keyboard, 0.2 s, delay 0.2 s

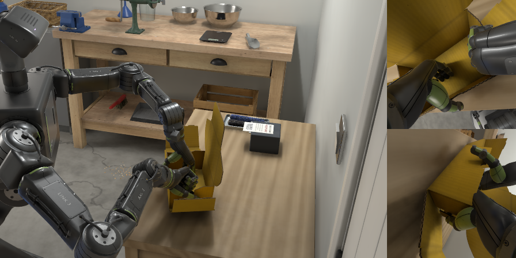R 33 832 1124, 79 61 -9, -1 15 99, 0, tips 14 38 124, 17 50 125, 6 46 63, -10 43 56, -22 42 51. L -44 839 1238, -43 89 -15, -89 -44 -8, 68, tips 14 -1 124, 21 -83 125, 4 -84 124, -12 -84 122, -26 -83 111. Base. Camera 871, 1 47 88, 100 -3 0

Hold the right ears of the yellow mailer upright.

R> a2 f5 j4 L> z3
